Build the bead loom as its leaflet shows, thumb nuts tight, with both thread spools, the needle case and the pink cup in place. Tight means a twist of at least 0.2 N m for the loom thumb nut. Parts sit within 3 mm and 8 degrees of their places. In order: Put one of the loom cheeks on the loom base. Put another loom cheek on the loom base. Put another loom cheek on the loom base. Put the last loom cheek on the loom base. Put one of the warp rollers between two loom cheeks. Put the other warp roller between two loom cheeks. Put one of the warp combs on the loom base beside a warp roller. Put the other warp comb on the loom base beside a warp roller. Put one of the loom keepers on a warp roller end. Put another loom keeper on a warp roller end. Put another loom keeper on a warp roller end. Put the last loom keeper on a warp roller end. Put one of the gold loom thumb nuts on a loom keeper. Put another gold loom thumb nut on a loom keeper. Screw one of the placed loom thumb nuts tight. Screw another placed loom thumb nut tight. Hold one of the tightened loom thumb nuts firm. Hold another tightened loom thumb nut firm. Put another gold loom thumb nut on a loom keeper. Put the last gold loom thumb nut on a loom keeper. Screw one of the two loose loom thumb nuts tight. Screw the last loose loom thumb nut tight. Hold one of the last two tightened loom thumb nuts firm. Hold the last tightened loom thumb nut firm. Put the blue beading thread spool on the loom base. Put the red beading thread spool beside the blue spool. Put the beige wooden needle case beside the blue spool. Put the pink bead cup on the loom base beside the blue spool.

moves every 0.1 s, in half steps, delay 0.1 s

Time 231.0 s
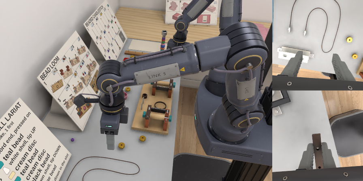C539 R561684541499600500593501462016e604561530 L488651374500600501507499600060e563569374

R473492368500492500500
R473498368499492502500
R473500366498492501500
R473500366498492499500
R473500368498492499500
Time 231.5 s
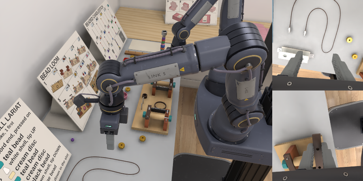C539 R554681509500600501595501469016e598559520 L488651374500600501507499600060e562569374

R471500365498492501500
R473500366498492501500
R473500366498492501500
R473500366498492499500
R472500370498492499500
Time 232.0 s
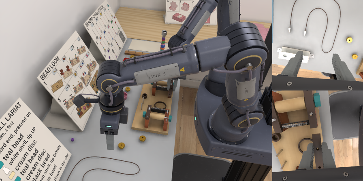C539 R548681478500600501597501475016e588560500 L488652374500600501507499600060e563569374

R473500374498492499500
R481500403498494501500
R488500430498496501500
R495500465
hold
